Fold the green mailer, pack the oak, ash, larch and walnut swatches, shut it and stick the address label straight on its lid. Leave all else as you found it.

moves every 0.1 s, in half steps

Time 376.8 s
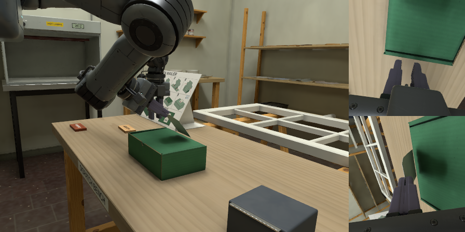C513 R494543448570557543451582470000e492485360 L483555483499600500415499447020e433446522

hold
hold
Re496508495
Re487526488
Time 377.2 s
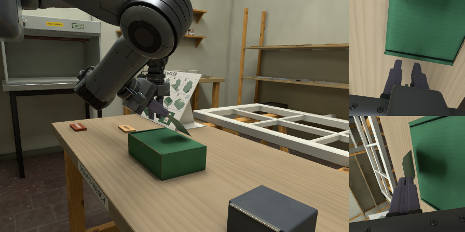C513 R494543448570557543451582470000e492486360 L483555483500600500415499447020e433446522

Re477542481
Re472548479
Re468550479
Re464550476
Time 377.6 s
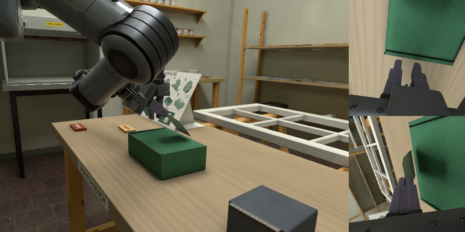C513 R494543448570557543451582470000e486496355 L483555483499600500415499447020e433446522

Re462548474
Re459548478
Re455548479
Re453548480
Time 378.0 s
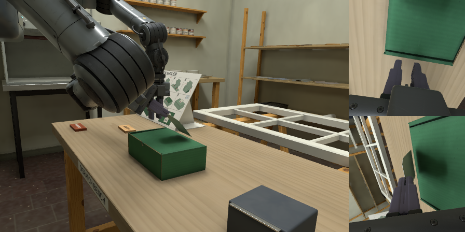C513 R494543448570557543451582470000e477506350 L483555483499600500415499447020e433446522

Re449546482
Re446544483
Re445542486
Re442542489
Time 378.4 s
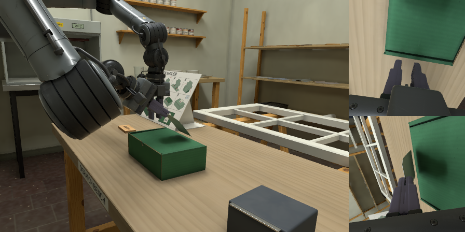C513 R494543448570557543451582470000e465516346 L483555483499600500415499447020e433446522

Re439540492
Re433538495
Re430538498
Re428536503
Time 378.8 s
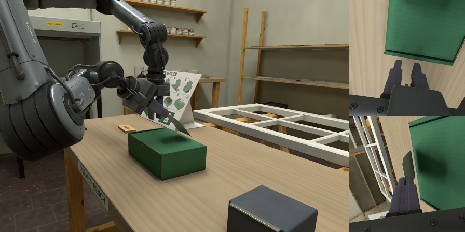C513 R494543448570557543451582470000e451525345 L483555483499600500415499447020e433446522

Re425534506
R496504500e429528507 L504500494
R486520497e452516498 L519500477
R478534494 L534500456500502500500
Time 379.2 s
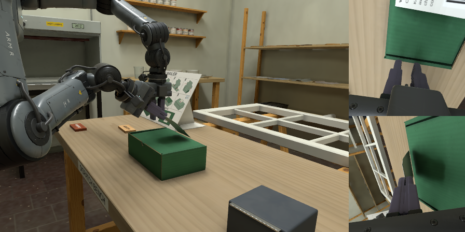C513 R491546448570557543451582470000e437531346 L486555480499600500415499448020e434447519

R478538489 L543502435
R480538489 L546504426
R480542489 L544506422
R483542490 L540510423e527514412
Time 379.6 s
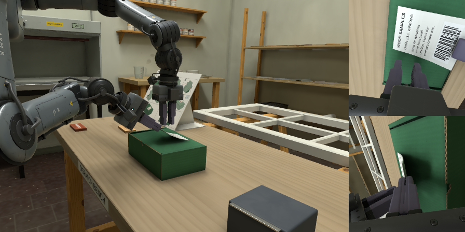C513 R488554446570557543451582471000e433530342 L494556466499600500414499448020e441451503

R486540493 L532518429e517522418
R491534495 L524526441e509540436
R495524498 L511534463e504544457
R497512499 L506532483e500534474
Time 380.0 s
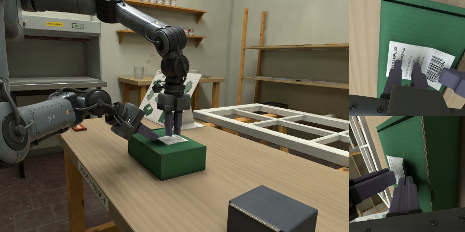C513 R486561445570557543451582471000e432529339 L499562453499600500415499448020e444458489

L502526495e501524487
L500520500e500520496
Le500510500
hold
L499506498500500500500
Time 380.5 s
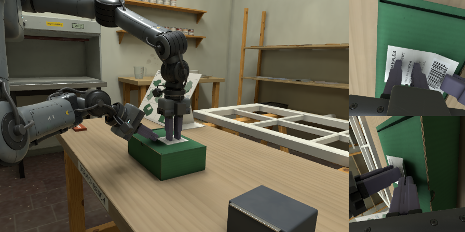C513 R486561445570556543452583471000e431529339 L500565453500600500415500448020e443462487

hold
R500500500500500500500
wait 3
R500500500500500500500
hold
hold
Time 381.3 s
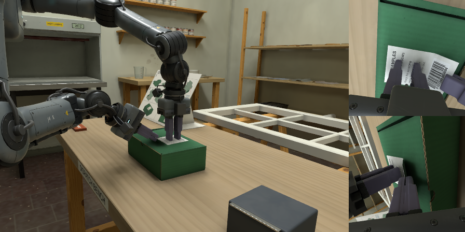C513 R486561445571556543452583471000e431529339 L500565453500600500415500448020e443462487

hold
R500500500500500500514
hold
hold
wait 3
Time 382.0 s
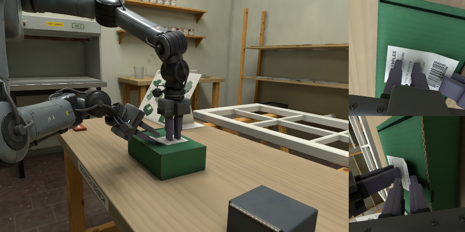C513 R486561445571556543452583471014e431529339 L500565453500600500415500448020e443462487

R499500498
R491496493499500503500
R484490487
R482486481 L499500498
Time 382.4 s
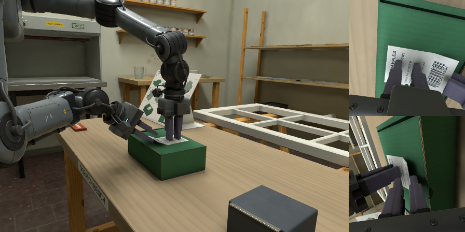C513 R484560444570557543451582471014e431529338 L500565453500600500415500448020e443462487

R484482476 L499492498
R504482462496500506500 L494480496
R529484449493500514500 L486472493
R542486449491500514500 L480478487
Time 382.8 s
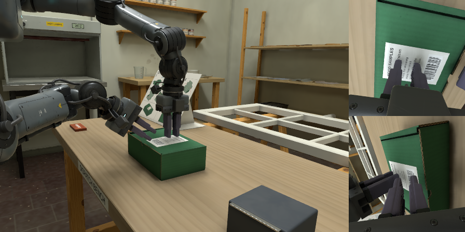C513 R485556436567562542447579469014e433525330 L498561452500600500415500448020e443459489

R536486455492500512500 L474492483
R528488463492500512500 L469500482
R527490465493500514540 L470502484
R525490471494500511540 L480504487
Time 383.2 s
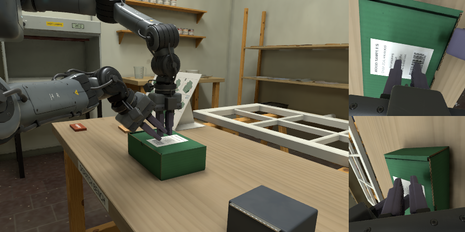C513 R492554427561570537440571464014e439516320 L492560448500600500415500448020e443458492

R519490477495498509540 L487508490
R514492481497498508540 L490510496
R514494481495500509540 L490510497
R516494481495500509540 L491508495
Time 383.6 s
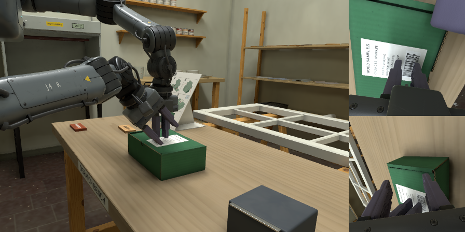C513 R496551422557574535436567462054e430519320 L490562446500600500415500448020e443459492

R519492482495500509533 L491508495
R515496479493500509500 L492508497
R509500486495498509500e479546597 L496506500
R506500493e517518558 L498504501
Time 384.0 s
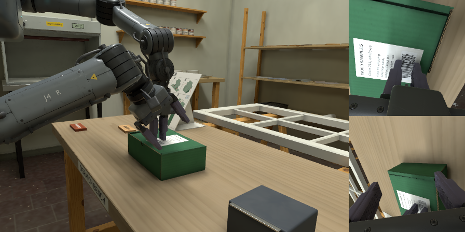C513 R499550418552579532432561460094e419532341 L488564446499600500415500448020e443460492

R509496490497500503500e532512543 L500504496
R510496494497500503500e542506535
R514482518500494500500e588476478 L501502502
R513476527502492499500e634434414 L501502502
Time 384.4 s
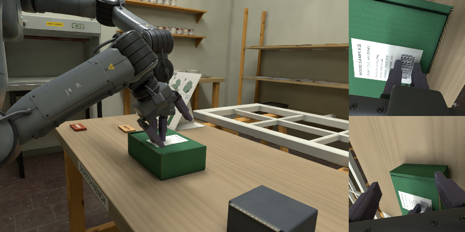C513 R501549417550580532431560459094e431531343 L488564445500600500415500448020e443461492

R511492500497498503500e647400387 L503502497
R502516462493504509500e625378392 L501504497
R501518459493504509500e575408429
R503506475497502508500e535456475 L497502499
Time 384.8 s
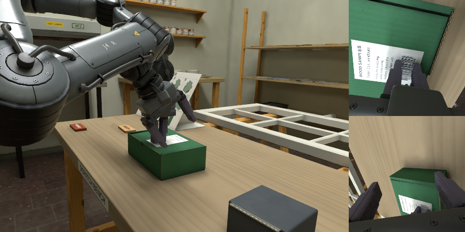C513 R503548414548583529430556457094e455510323 L488565445500600500415500448020e443461492

R503498492498500505500e520482496 L499502503
R506496493498500505500e518486501 L501504502
R509498490498500505500e518486501
R509498490497500503500e515488500 L499504498
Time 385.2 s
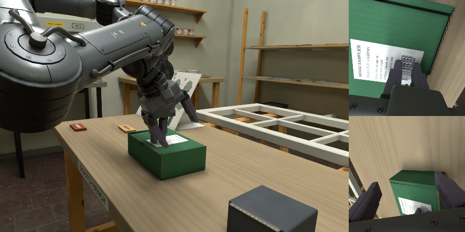C513 R505548412544585528427552457094e459506323 L488565445500600500415500448020e443461492

R507496491497498503500e515488500 L499506498
R509494490498500505500e519482499
R518490480493500509500e543452494
R528484467491500514500e556422484
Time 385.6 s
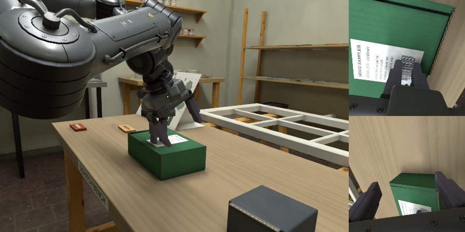C513 R507546409541588525425548455094e465500322 L488565445500600500415500448020e443461492

R524488473494500511500e537440485
R508496488
hold
hold
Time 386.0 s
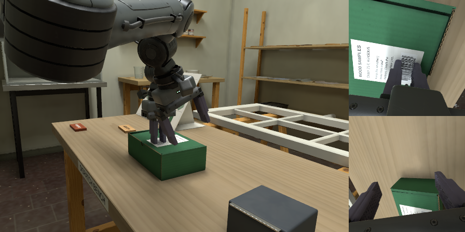C513 R510545406536590523422543453094e470493320 L488565445500600500415500448020e443461492

L496480500
L491452506500500500540
L479440534500500500540e495450552
L461448563501500502540
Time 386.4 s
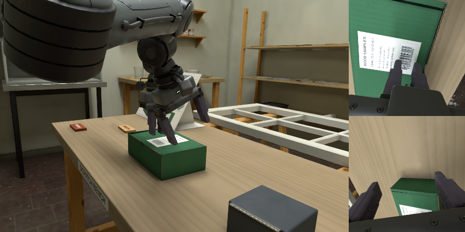C513 R510545405536590523423543453094e470493320 L486557448500600500415500448020e442455498

L447462582501500502540
L443474588498500501540
L443480588498500501540
L443478588501500502540
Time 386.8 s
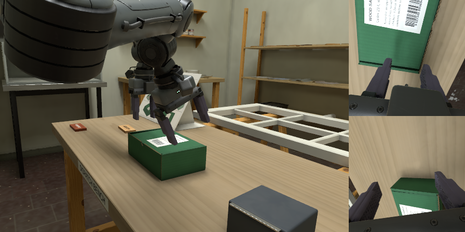C513 R510545406536590523423543453094e470493320 L474550467500600500415500448060e434449520

L443480588501500502534e447472582
L444480585
L452484573
L462488556
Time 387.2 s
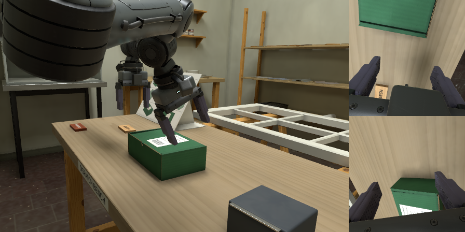C513 R510545406536590523423543453094e470492320 L462546485500600500415500448094e422444537

L480492530
L495498509
hold
hold
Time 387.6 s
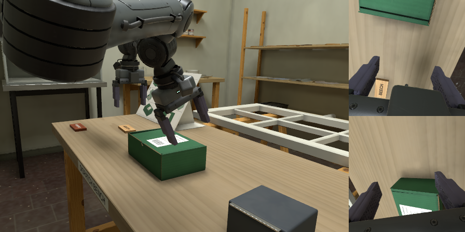C513 R510545405536590523423543453094e470492320 L459545489500600500415500448094e418443541

L500500500
hold
hold
hold
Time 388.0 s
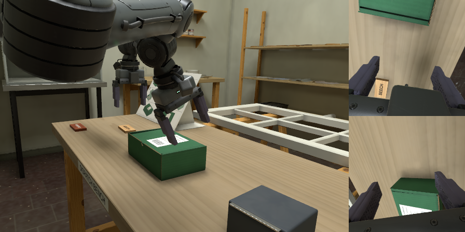C513 R510545406536590523423543453094e470492320 L459545489499600500415499448094e419443541

hold
hold
hold
hold
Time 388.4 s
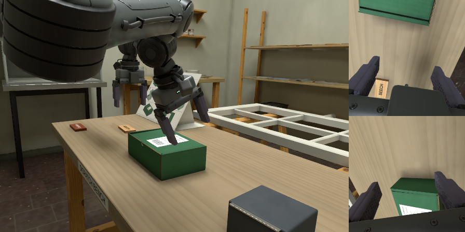C513 R510545406536590523423543453094e470492320 L459545489499600500415499448094e419443541

done
